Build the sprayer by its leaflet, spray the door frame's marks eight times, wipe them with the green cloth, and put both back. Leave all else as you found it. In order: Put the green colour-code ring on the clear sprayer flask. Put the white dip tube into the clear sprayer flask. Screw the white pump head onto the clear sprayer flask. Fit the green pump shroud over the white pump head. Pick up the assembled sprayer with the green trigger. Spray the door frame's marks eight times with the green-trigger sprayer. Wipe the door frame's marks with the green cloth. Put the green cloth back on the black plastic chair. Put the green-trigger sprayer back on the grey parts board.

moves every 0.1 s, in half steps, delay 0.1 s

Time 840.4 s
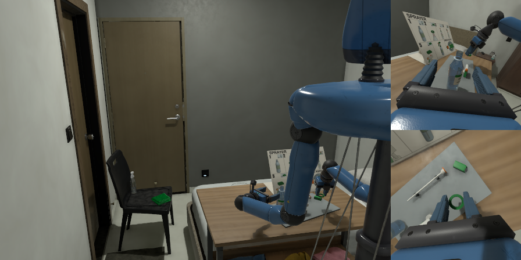C516 R681711629502593537600500496036e704666532 L603694604582507557558500418085e597666506

R424412471498480501500
R423416470498480501500
R420424469498482501500
R413442470500482500500
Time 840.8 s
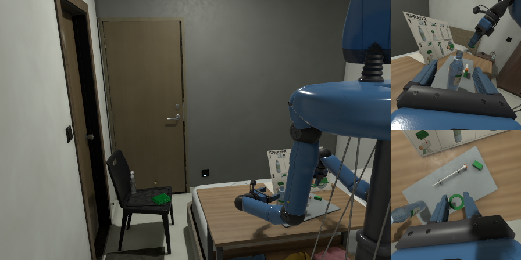C516 R665692623496593536599500510036e701666535 L603694604582507557558500418085e597666506

R405462466500480500500
R397484462498480501500
R393500460498482501500
R395508458501482502500
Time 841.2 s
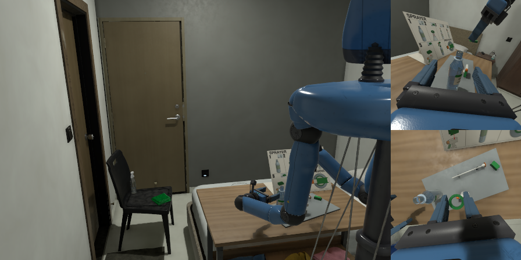C516 R645683616491593535597500524036e695665540 L603694604582507557558500418085e597666506

R401508461501482502500
R426508470501486502500
R451504481501492502500
R477502492
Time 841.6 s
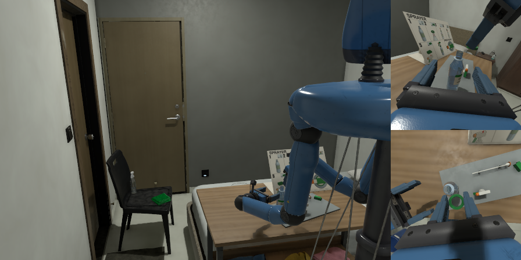C516 R626684608487593535594500535036e688664542 L603694604582507557558500418085e597666506

R492500499
hold
hold
hold
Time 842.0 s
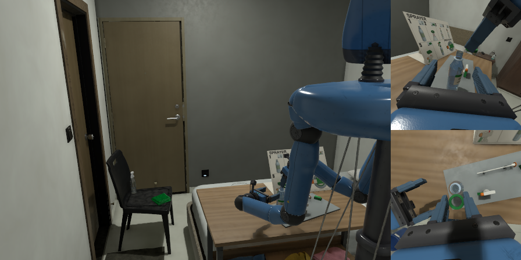C516 R621685607486593535593500537036e687663542 L603694604582507557558500418085e597666506

R496500511
R491502522
R487502530
R487502532
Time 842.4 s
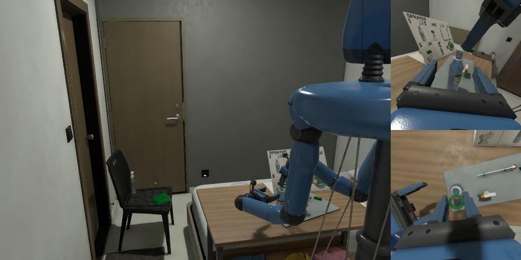C516 R620685610486593535593500537036e686663543 L603694604582507557558500418085e597666506

R492506523
R497512510
R498516501
R500520500
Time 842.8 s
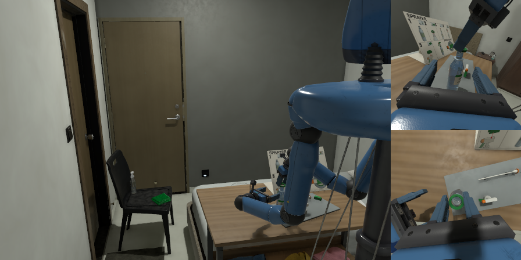C516 R618687614486593535593500537036e683662546 L603694604582507557558500418085e597666506

R500524500
R500526500
R500520500
R502512499
